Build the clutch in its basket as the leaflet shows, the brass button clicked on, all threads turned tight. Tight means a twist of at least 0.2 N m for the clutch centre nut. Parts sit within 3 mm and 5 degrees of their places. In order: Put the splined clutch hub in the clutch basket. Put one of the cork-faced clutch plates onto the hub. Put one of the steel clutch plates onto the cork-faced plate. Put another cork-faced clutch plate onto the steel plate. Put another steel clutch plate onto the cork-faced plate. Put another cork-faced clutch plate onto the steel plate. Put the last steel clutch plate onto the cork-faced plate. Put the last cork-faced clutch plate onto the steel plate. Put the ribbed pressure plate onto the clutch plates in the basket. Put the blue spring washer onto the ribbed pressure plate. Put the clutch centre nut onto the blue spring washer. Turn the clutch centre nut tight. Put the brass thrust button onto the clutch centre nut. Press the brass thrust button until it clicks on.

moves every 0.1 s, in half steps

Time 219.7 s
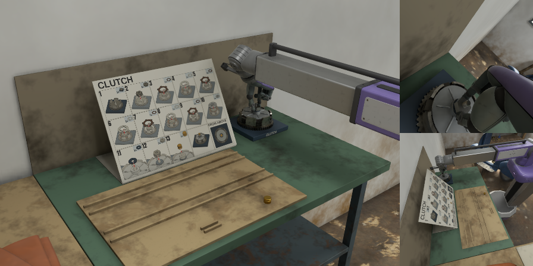C526 R551644597500600500574500567004t512529622i516564623m507532570r492529564l483531556e548593556

R506498495500502500500t507519494i502483496r500500499
Rt499500500i500499500r500499500l499500500
Rt500499500i500501500r499500500l499500500
R504498498r500500499l501500500
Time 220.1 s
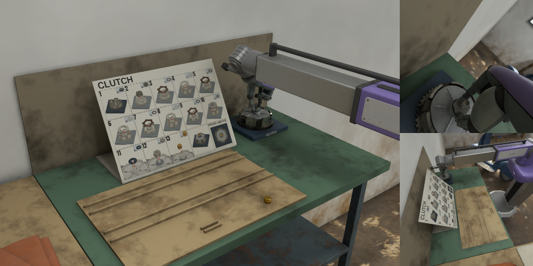C526 R551644597500600501575499567008t512526622i516565623m507532570r492529564l482531556e549594555

R502498498t500501499i500501500r500501500l501500500
R502498498498500500500t500500499
Rt500496499i499505500m500500501r500500501l500500501
Rt502493500i499509500m500500506r500500503l500500506
R502498500t502494500i499510500m500502511r500499507l500500510
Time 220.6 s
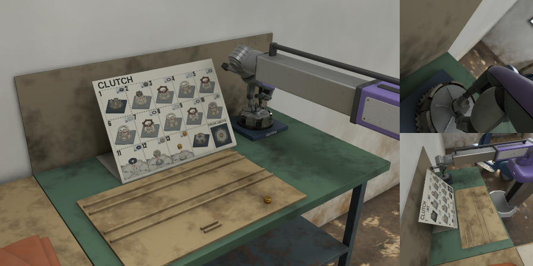C526 R551644597500600500575500567014t512523621i516570623m507532572r492529565l483531557e548593556

Rt502498501i499505500m500501508r499501509l500499508
Ri500500499l500501505
Rt501501500i500498500m500501503r499502505l500502504
Rl500502505
